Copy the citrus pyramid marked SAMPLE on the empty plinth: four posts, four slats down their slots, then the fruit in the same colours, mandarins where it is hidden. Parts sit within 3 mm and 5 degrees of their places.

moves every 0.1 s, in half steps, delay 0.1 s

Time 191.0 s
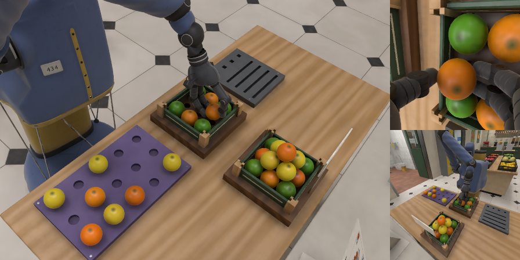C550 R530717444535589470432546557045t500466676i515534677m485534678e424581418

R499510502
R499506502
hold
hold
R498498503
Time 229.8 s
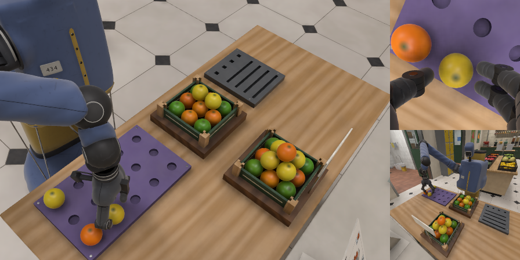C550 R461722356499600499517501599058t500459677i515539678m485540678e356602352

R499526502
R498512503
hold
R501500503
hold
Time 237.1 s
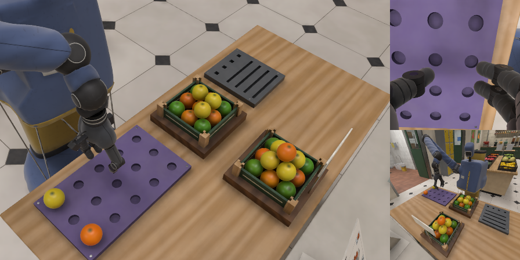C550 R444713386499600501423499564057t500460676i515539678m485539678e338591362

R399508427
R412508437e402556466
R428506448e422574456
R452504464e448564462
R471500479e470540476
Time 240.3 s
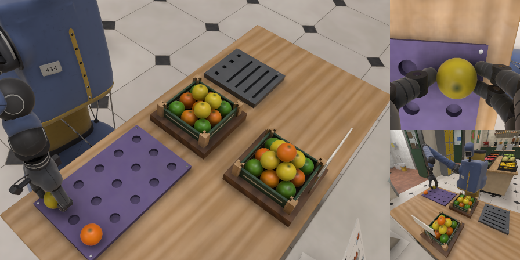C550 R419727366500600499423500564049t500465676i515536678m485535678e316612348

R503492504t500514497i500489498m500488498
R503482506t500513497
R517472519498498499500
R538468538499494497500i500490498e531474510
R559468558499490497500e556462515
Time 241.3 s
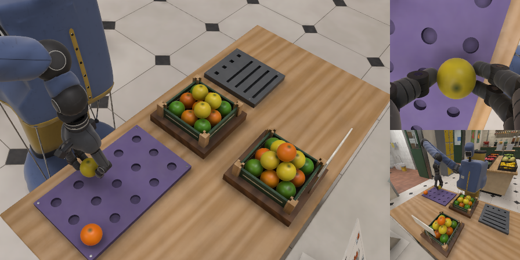C550 R445717391505600496412506548045t500466676i515534678m485533678e344596357

R590474589498474492500e586474527
R591474590498472492500e585478529
R591476590500472491500e582482530
R590476589500472491500e579484531
R588476589500474491500e577486534
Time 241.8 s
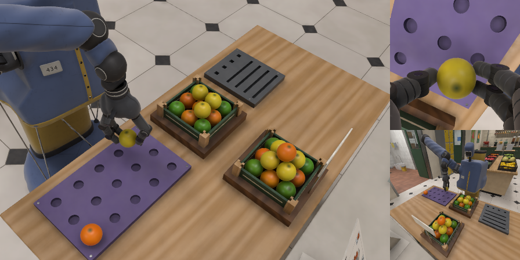C550 R467711412510599496404511527045t500466676i515534678m485533678e364589365

R589476587500474491500e576488536
R591476588500474491500e577492539
R591476588500476491500e576494540
R588476589500478491500e575496542
R587476586500478491500e572498543
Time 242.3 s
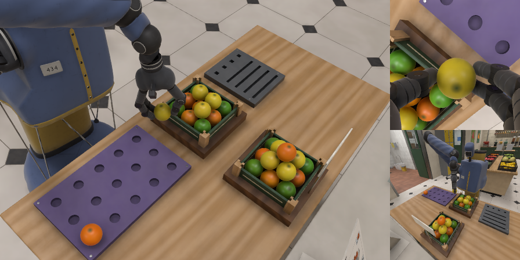C550 R491706435517599498402517505045t500466676i515533678m485533678e387585377

R579484579502482492500e569502541
R568494566501486494500
R549502548500490496500
R528512527
R510512510
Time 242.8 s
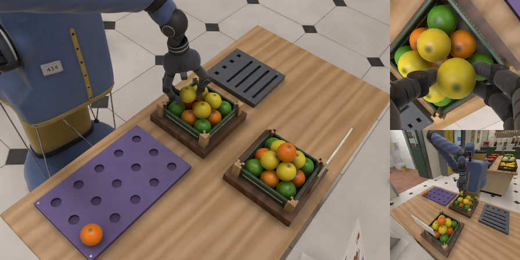C550 R508704452521598501403521491045t500466676i515533678m485533678e404584389

R503506504
R501500503501500498500
hold
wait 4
R499500502
hold
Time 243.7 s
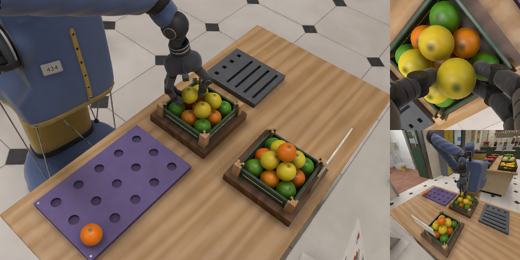C550 R509706452522598502403522491045t500466676i515533678m485533678e406586388

hold
hold
R503504504
R503512504499498502500
R503518504
R500516504
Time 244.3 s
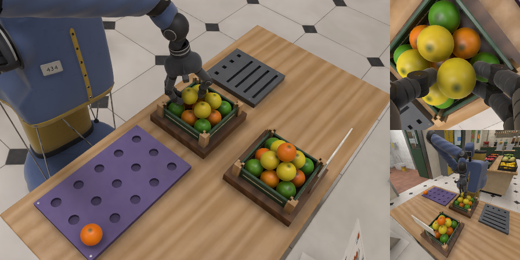C550 R509708452521598502403521491045t500466676i515533678m485533678e408587388

R498512503
R498506503
R501502503
R501500503
hold
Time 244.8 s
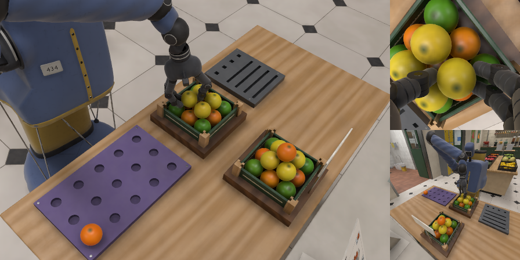C550 R509711453521598502403521491045t500466676i515533678m485533678e409588388

hold
Rt500510497i500493498m500492498
R499494502t500503499i500497499m500497499
R499490502t500499500i500501500m500501500
R498486503t500498500i500502500m500502500
R498476503t500497500i500503500m500503500e488488505
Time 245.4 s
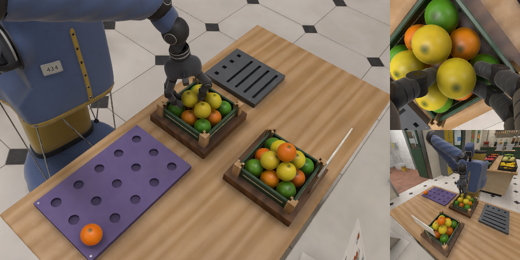C550 R509710452521598502403521491049t500464676i515535678m485535678e408587388

R497466501t500497500i500503500m500503500e483484506
R490464485500504500500e472488496
R479470463499506502500m500502500
R462482433500510504500t500499500
R448496409500514504500e436504450
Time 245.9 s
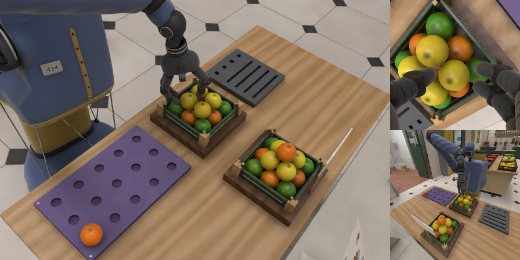C550 R504702444520598500402520495055t500461676i515538678m485538678e399584385

R441506393500520504500e429508446
R438508389499522506500e430510449
R438510389498524508500e434514454
R439510388500526509500e435514456
R439512388500528509500e436516459
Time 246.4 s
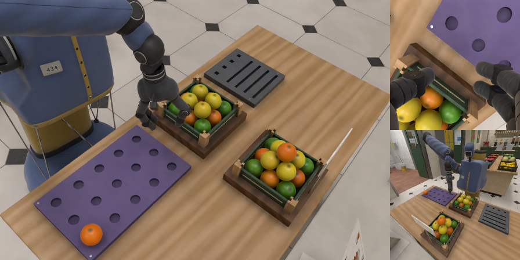C550 R490705417516599498402516513055t500460676i515538678m485538678e383586373

R439510388500528509500e438516463
R439510388500528509500e440518464
R439508388500528509500e441520467
R439510388500528509500e442520469
R438510387501528510500e445520471
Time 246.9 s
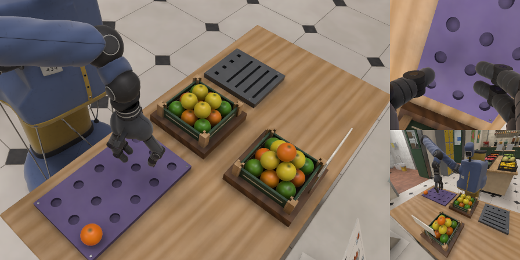C550 R473708387508600497408509537055t500460676i515538678m485538678e365591363

R438508387501526507500e446520474
R439508388501524507500e448522475
R439508388501524507500e453524478
R442508391501522507500e457524478
R450512405500518504500e467522481
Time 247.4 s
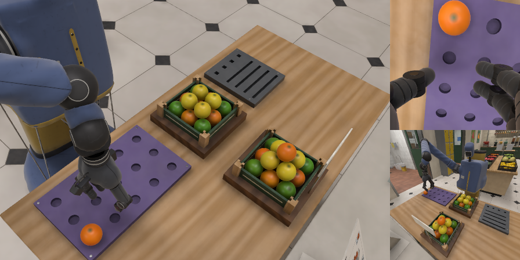C550 R455711354502600499419502559055t500460676i515538678m485538678e346599354

R458516424498512503500
R474518453498508503500
R488516477
R498508492
hold
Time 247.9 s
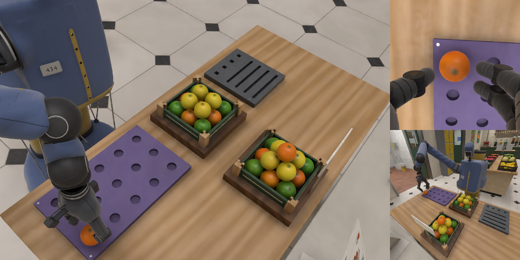C550 R449716342500600500423500564055t500460676i515538678m485538678e342602351

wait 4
R501496503
hold
hold
hold
R503514504t500499500i500502500m500501500
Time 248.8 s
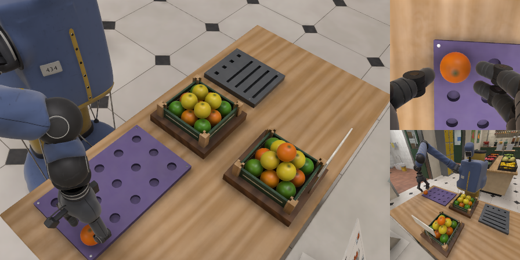C550 R449715341500600499423500564055t500460676i515538678m485538678e342602351

R504534505
R503546504
R501544503e504536472
R499532502e499542469
R498520503e498536476
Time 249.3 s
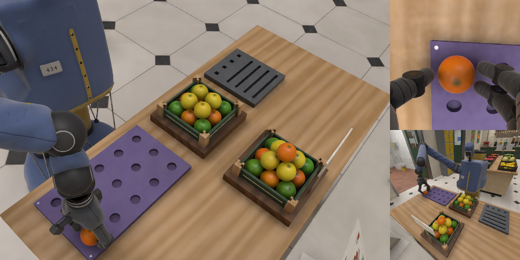C550 R449725342499600499423500564057t500460676i515540678m485539678e344607348

R500508504e499522486
hold
hold
hold
Rt500504500i500496500m500496500
Rm500495500
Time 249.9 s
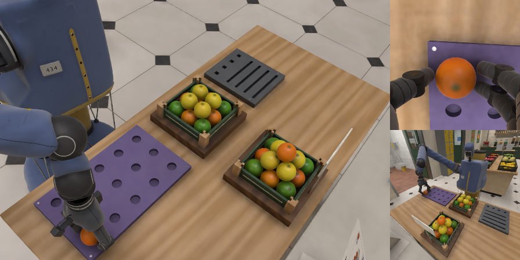C550 R449727342500600499423500564057t500460676i515540678m485539678e344612345

Rt500505500i500496500m500495500
Rt500501500i500496500m500495500
R501496503t500499500i500496500m500499500
R503486506t500502500i500499500m500498500
R508476514t500508499i500496500m500495499
R522466538502500501500t500514497i500493499m500491498
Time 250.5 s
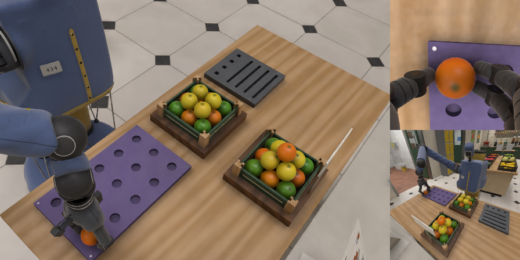C550 R450726342500600499423500564050t500462677i515535678m485535678e344611345

R538462563t500515496i500491498m500489497
R557464587t500515496i500489497m500487497e555472520
R566466604502500501500e570470526
R571466611t500513497e577474527
R570468613503500502500e578480528
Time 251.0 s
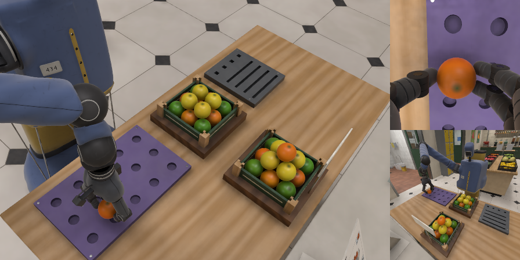C550 R461718359499600500423499564045t500466676i515534678m485533678e356604350

R570468613e581480532
R570470613503500502500e582482534
R571468611503500502500e583484535
R571468611e583486540
R570468613504500500500e581486543
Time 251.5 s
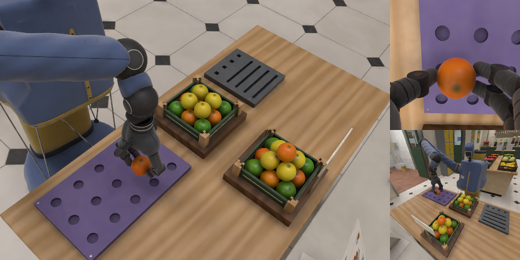C550 R479711389496600501424497564045t500466676i515534677m485533678e378598360

R570470613504500500500e582490546
R570470613503498502500e584492550
R571470611503498502500e583494556
R569470610503500502500e580494559
R568470612e578494562
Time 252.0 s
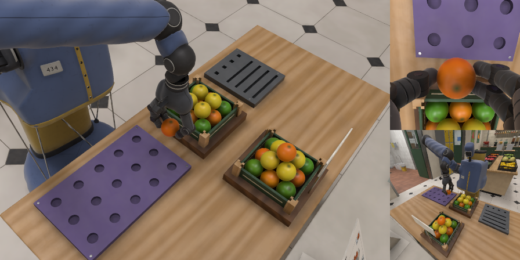C550 R498703418494600503423494564045t500466676i515534677m485533678e401593375

R566470611503500499500e577496566
R565472608503500502500e574498569
R559482595e566504562
R548494578e555508549
R529506551e536512525
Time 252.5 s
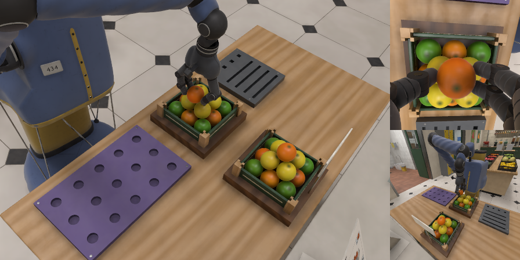C550 R515696446492600505424491564045t500466676i515534677m485533678e421591395

R513512526e520514505
R502510508e508512493
Re502506492
hold
hold
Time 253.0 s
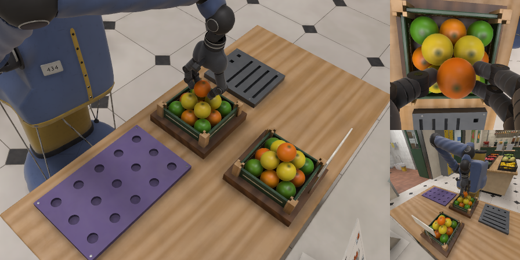C550 R520699453493600505424491564045t500466676i515534677m485533678e427593398

hold
hold
R500498500
R500500500
hold
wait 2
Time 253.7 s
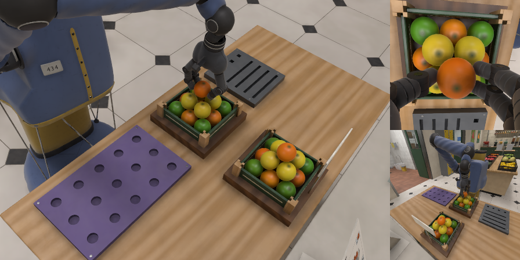C550 R520699452493600505424491564045t500466676i515534677m485533678e427593398

R500504504
R502510505
R502514505
R501514503
R501510503
R501506503
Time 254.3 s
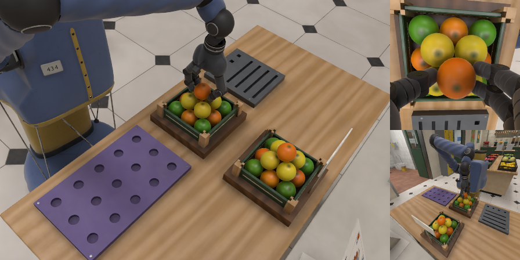C550 R520702453493600505424491564045t500466676i515534677m485533678e428595397

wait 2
R499498502
hold
Rt500510498i500492499m500492499
Rt500503500i500497500m500497500
R499494502t500499500i500501500m500501500
R499490502t500498500i500502500m500502500
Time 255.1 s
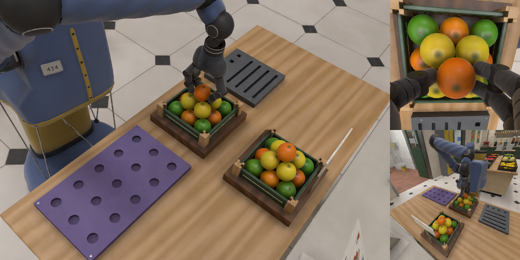C550 R520703453493600505424491564047t500464677i515534678m485534678e428595397

R501486503t500497500i500503500m500503500
R501476503t500497500i500504500m500504500
R498466503
R489454503t500498500i500502500m500503500
R476446502499498497500e467470506
